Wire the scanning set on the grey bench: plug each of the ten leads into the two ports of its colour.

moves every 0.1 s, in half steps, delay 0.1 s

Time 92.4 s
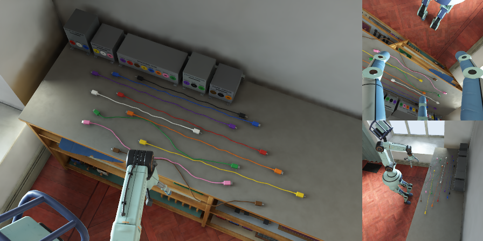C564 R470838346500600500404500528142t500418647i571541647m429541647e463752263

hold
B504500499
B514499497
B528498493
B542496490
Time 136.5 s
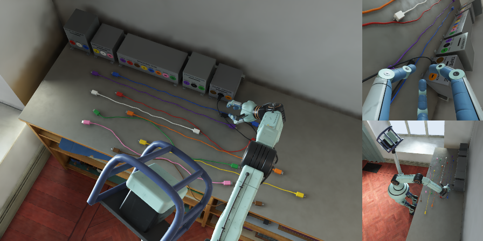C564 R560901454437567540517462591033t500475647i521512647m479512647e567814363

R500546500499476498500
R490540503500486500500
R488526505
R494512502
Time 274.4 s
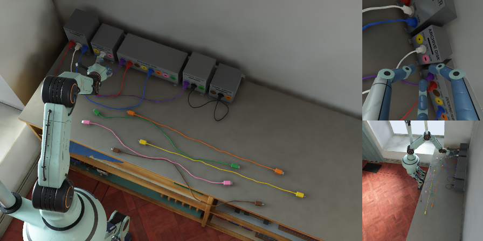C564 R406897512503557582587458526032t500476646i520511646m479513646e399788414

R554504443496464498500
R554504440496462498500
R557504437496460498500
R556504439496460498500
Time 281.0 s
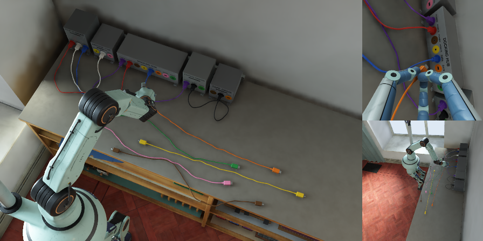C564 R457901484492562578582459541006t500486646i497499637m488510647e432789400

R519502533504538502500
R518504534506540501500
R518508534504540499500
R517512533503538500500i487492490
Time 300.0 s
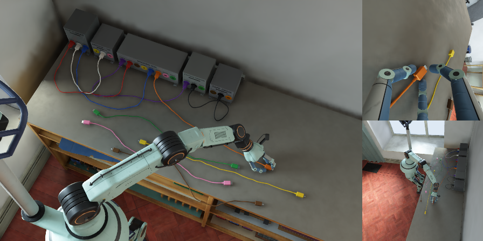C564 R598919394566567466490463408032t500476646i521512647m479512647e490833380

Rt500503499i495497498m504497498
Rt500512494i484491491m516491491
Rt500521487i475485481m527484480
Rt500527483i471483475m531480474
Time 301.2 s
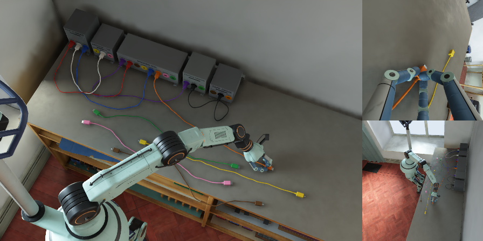C564 R598919393566567465490463408005t500485645i501500638m487509646e490833380

R498466501500494500500i497500500m522479481
R495450504502488499500
R487444516502478499500t499519489i495498498m521478481
R477448529502468499500
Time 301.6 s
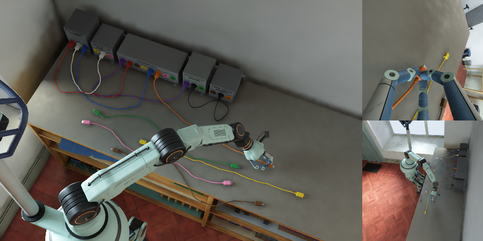C564 R597911394568567470495463407006t500485645i501501639m487509646e489825380

R468462539500464497500
R463476543500464497500t499522486i493496495m524476477
R460488549500464500500t499521487i495497496m523476478
R459494551500464500500t499521487i496498497
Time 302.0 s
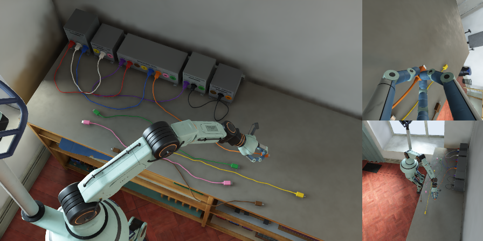C564 R590903403575565490519463409006t500485645i501501640m487509646e483810379

R461498550502464499500t499520488i497499498m522476479
R461500550502464499500t499522486i494497497m524475476
R463498546500466497500t499520489i498499500m521476480
R466498541500470497500t499520488
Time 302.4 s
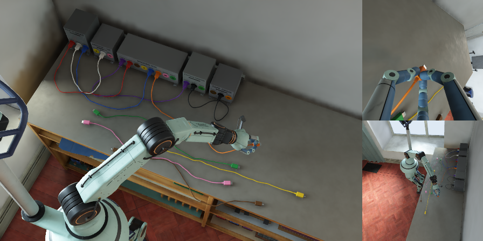C564 R582903415576564510542463417006t500485645i501501639m487509646e479803379

R470498540502472499500t499520488i499500500m522476479
R470500540502472499500
R470500540499470498500
R469498541499468498500
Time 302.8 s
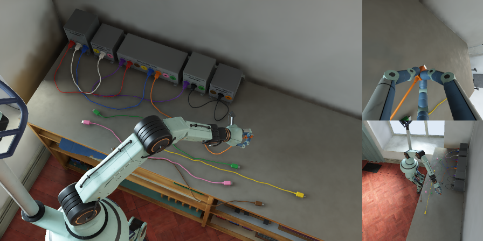C564 R575902424573563527558463428006t500485645i502502640m487509646e477799380

R466496546500466497500t499520488m521475479
R464498550502466499500t499522487i497499499m523474477
R462498552502464499500t499523485i496498497m524473475
R462498552500464497500t499526483i493496495m527472471
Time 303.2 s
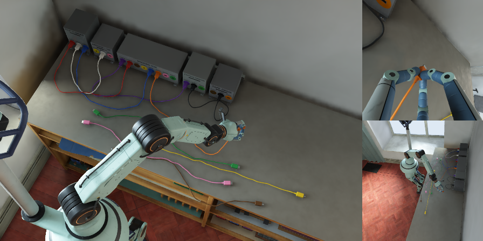C564 R567902435565562544574462444006t500485645i502502640m487509646e476798380

R461498553502462496500t499527481i492495494m529471469
R461500553502462499500t499527481i490494493m529471468
R464502550502462499500t499525483i491495494m528471470
R466502553500462497500t499525483
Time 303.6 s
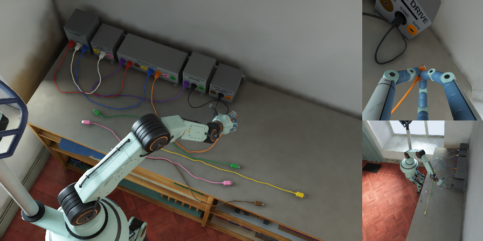C564 R558901447552560561585461466006t500486645i502502640m487509646e475798381

R470506555500462497500t499525484
R476514559502464499500t499526483i492495495
R488526554502472499500t499526483
R497532549502480499500t499526483i493496495
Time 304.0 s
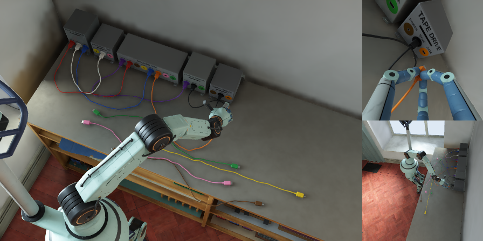C564 R552904459535559573591460489006t500486645i501502640m487509646e477803383

R502528534t499525483
R504518520500496500500t499525483m527470469
R505506509t498521488i499499500m523473477
Rt498518490i503501502m520476481
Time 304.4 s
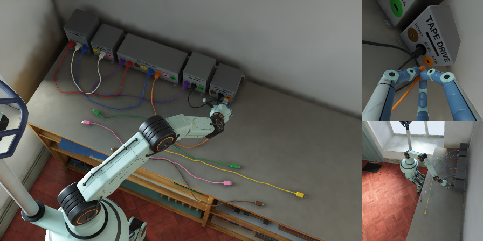C564 R552909466530559575591460495006t500485645i501501640m487508646e480811386

Rt498520488m522475479
Rt498521487m523475477
R500500500502500499500t498522486i499499499m524474476
R501502507506500498500t498522487i493496494m524475477
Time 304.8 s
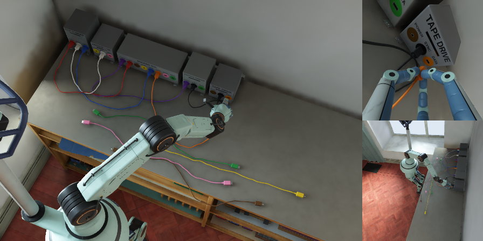C564 R552909466530559575591460495007t500485645i504502642m487509645e480812386

R503504513509500498500t498522487i492495494m524474477
R504504515509500498500t498522487m524474476
R503504513507502499500t498523486m525473475
R505504512504502499500t498523485
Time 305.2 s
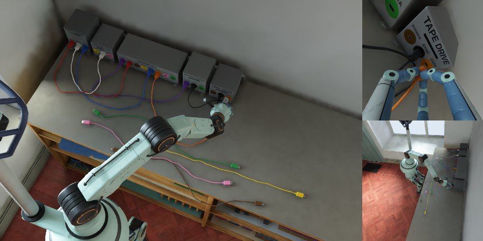C564 R553909469531554578591459493006t500485645i502501640m487509646e481815386

R505502509t498523486
R505502506t500521488i485491488m527483479
R504504505
R504504502
